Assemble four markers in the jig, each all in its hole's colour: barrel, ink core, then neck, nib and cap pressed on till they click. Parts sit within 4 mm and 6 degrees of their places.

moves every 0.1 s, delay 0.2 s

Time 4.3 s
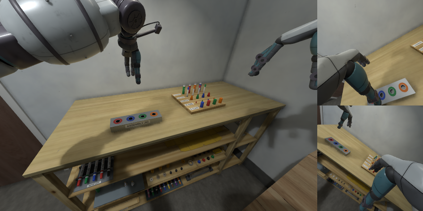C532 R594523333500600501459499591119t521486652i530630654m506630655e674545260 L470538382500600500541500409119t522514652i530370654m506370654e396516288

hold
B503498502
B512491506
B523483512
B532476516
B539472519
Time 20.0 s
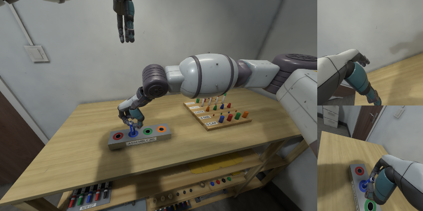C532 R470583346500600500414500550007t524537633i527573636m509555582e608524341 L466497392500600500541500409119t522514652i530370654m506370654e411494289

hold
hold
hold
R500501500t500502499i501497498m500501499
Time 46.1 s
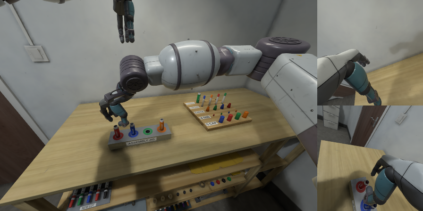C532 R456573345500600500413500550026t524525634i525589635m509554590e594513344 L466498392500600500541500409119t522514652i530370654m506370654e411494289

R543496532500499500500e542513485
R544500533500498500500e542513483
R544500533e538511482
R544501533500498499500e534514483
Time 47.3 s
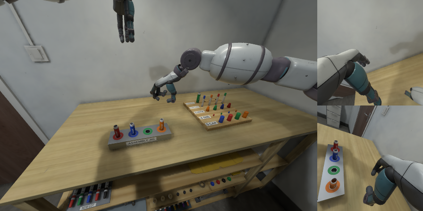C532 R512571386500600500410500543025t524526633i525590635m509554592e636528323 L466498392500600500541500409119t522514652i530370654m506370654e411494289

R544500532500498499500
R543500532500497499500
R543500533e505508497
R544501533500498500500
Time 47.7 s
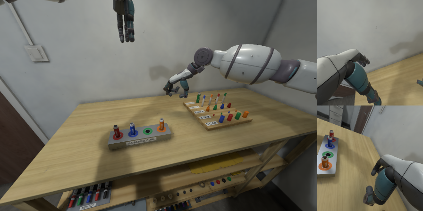C532 R531571400500600500408500539025t524526633i525590635m509554592e641529319 L466498392500600500541500409119t522514652i530370654m506370654e411494289

R544502533
R544501533501499499500
R544500533501498499500
R543499533
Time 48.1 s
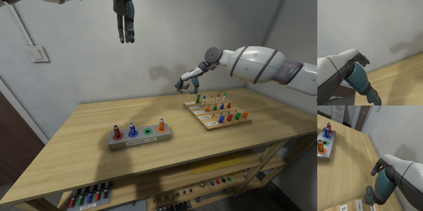C532 R553572416499600500407499536025t524526633i525590635m509554592e642532318 L466498392500600500541500409119t522514652i530370654m506370654e411495289

R543500532500499499500
R541503530e491502510
R536506527
R524511519
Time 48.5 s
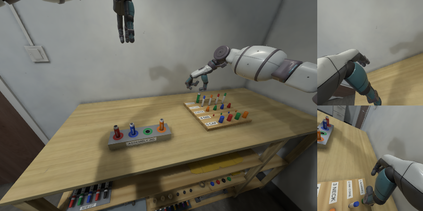C532 R569572427499600500406500534025t524526633i525590635m509554592e639532321 L466498392500600500541500409119t522514652i530370654m506370654e411494289

R513514510
R505512503
R501507501
hold
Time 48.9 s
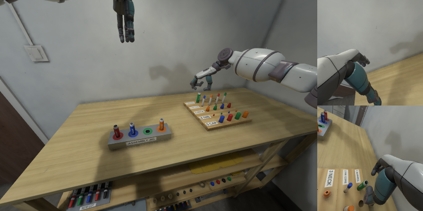C532 R576577433500600500406500535025t524526633i525590635m509554592e637533322 L466498392500600500541500409119t522514652i530370654m506370654e411494289

hold
hold
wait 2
R500503499t500503500i500496500
R499505497t500505500i501495500
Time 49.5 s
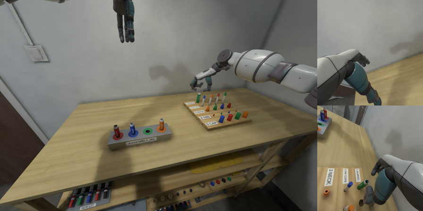C532 R576577433500600500406500535025t524526633i525590635m509554592e637533322 L466498392500600500541500409119t522514652i530370654m506370654e411494289

R499509497i501495500
R499512497t500503500i501495500
R499514497t500502500i500495500
R499513498t500502500i500495500
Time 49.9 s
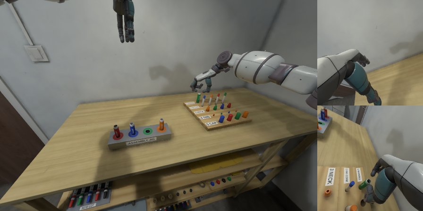C532 R576581432500600500406500535017t524531633i526584635m509554592e638534321 L466498392500600500541500409119t522514652i530370654m506370654e411494289

R500511499t500503500i500495500
R500508500t500504500i501495500
R500504500t500504500i501495500
R500502500t500504500i501495500
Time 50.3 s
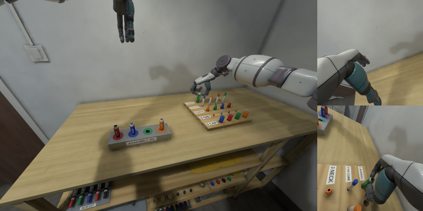C532 R576585431500600500406500535011t524534633i526577635m509554592e639535321 L466498392500600500541500409119t522514652i530370654m506370654e411494289

Rt500499500i500499500
Rt500500499i500499499
Rt500502498i500497498m500500496
hold
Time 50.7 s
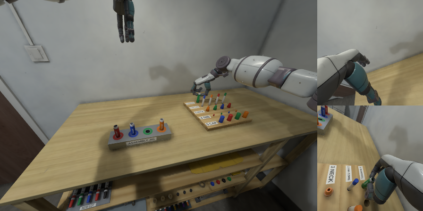C532 R576586431500600500406500535008t524535633i527574635m509554592e639535321 L466498392500600500541500409119t522514652i530370654m506370654e411494289

Rt500503499m500500496
Rt500503500i500496499m500500496
Rm500500496
Rm500500496
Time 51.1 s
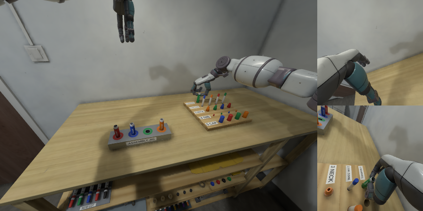C532 R576586431500600500406500535007t524537633i527574635m509554587e639535321 L466498392500600500541500409119t522514652i530370654m506370654e411494289

R500499500m500500496
R500494500
R499488499m500501498
R496478497
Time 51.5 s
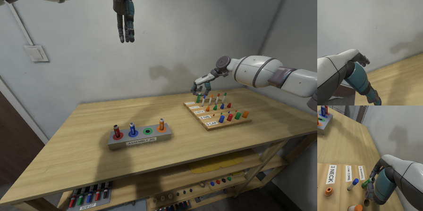C532 R576585431500600500406500535007t524537633i527574635m509554582e639535321 L466498392500600500541500409119t522514652i530370654m506370654e411494289

R491472492
R479474483e506496494
R468482473500501500500e509500491
R462491468500502500500
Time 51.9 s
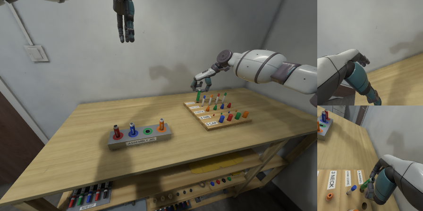C532 R569574426500600500406500535007t524537633i527574635m509555581e640533320 L466498392500600500541500409119t522514652i530370654m506370654e411494289

R460495466
R459496465499502501500
R459496465499503501500
R459497465499503500500
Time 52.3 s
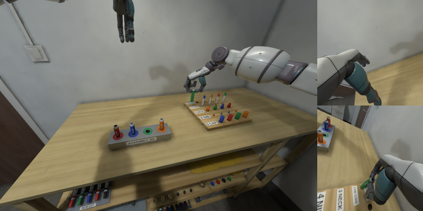C532 R552571411500600500408500538007t524537633i527574635m509555581e644532316 L466498392500600499541500409119t522514652i530370654m506370654e411494289

R459496465500503501500e501499499
R460496465500503501500e499500501
R460496466500503501500e497498503
R459496466499503501500e495496505
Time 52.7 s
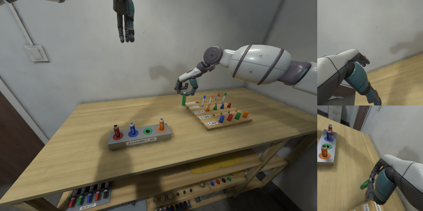C532 R534570396501600500410500543007t524537633i527574635m509555581e644531315 L466498392500600499541500409119t522514652i530370654m506370654e411494289

R459496465499503500500e493495507
R460497465500502500500
R460496466500502501500
R459496465499502501500
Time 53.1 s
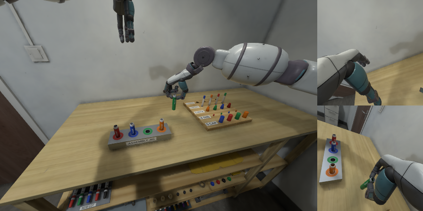C532 R519568383501600500411500546007t524537633i527574635m509555581e641529318 L466498392500600499542500409119t522514652i530370654m506370654e411494289

R459496465499502500500e482490515
R459496465500502500500e480490516
R460497466e478488516
R463499468500501501500e478488515
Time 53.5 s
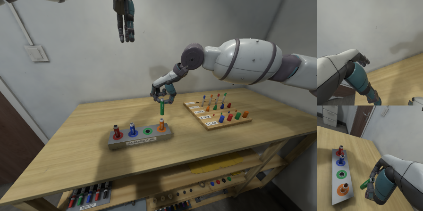C532 R499567366500600500413500549007t524537633i527574635m509555581e633524324 L466498392500600500542500409119t522514652i530370654m506370654e411494289

R468503472e478491514
R478508481e483498511
R488513490e490503507
R496512496e497501502
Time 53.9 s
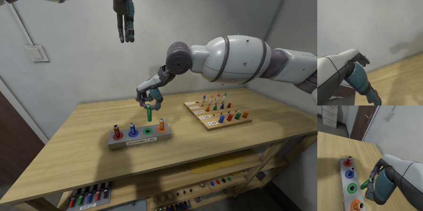C532 R487568356500600500413500550007t524537633i527574635m509555581e625520330 L466498392500600500541500409119t522514652i530370654m506370654e411494289

R500507500e500502500
R501502500500500500500
hold
hold
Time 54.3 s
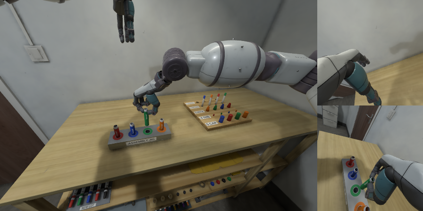C532 R486571355500600500413500550007t524537633i527574635m509555581e624521331 L466498392500600500541500409119t522514652i530370654m506370654e411494289

hold
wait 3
R501503496
R502505492
R502507489
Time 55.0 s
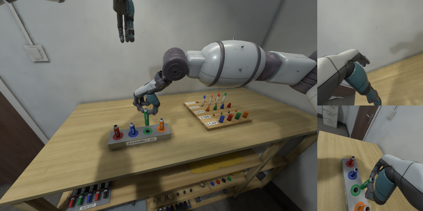C532 R486571355500600500413500550007t524537633i527574635m509555581e624521331 L466498392500600500541500409119t522514652i530370654m506370654e411494289

R502508488
R502509491
R501509495
R500508498
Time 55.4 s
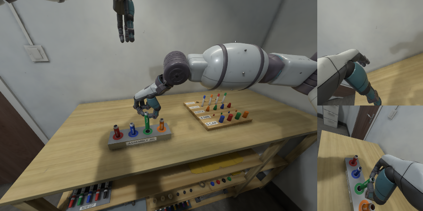C532 R487575351500600500413500550007t524537633i527574635m509555581e625522330 L466498392500600500541500409119t522514652i530370654m506370654e411494289

R500507500
R500508500
R500511500
R500513501
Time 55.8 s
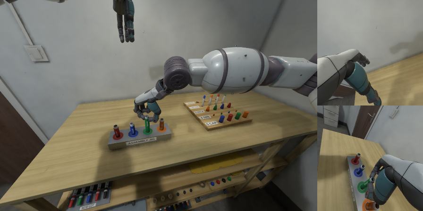C532 R487578350500600500413500550007t524537633i527574635m509555581e625523330 L466498392500600500541500409119t522514652i530370654m506370654e411494289

R499513501
R499510501e499507502
R500507500
R500504500
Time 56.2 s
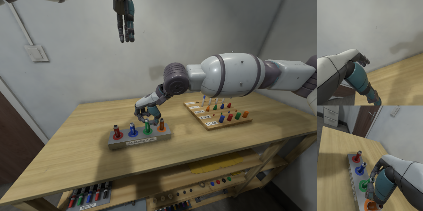C532 R487583350500600500413500550007t524537633i527574635m509555581e625525331 L466498392500600500541500409119t522514652i530370654m506370654e411494289

R500502500
hold
hold
R500501500t501502499i500498499
